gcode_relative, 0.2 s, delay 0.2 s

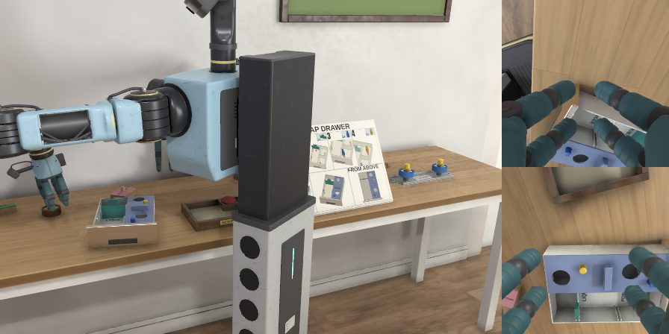R 353 -92 190, 0 0 -100, -71 71 0, 70, tips 18 -43 130, 19 43 131, -19 43 131, -19 -43 131. L 426 241 150, -5 -16 -99, 95 -32 1, 14, tips 18 15 131, 19 -16 131, -19 -15 131, -19 15 131. Base. Camera -706 956 669, 55 -78 -32, -81 -58 2

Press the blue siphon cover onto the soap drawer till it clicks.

M2
